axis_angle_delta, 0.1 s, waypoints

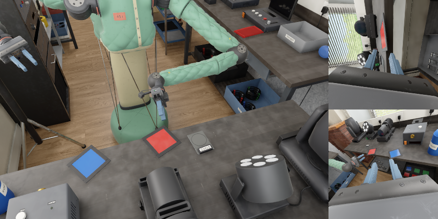R 533 -464 287, 76 54 -38, 54 -83 -10, 34. L 722 15 25, 97 -15 -20, -15 28 -95, 36. Camera 1395 -175 788, -67 20 -72, 30 95 -2

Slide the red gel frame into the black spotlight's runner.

right position: 0.0 0.0 0.0
left position: 0.4 0.4 -1.6; rotation: -0.88 -0.47 -0.04 13.5; gripper: 3.5
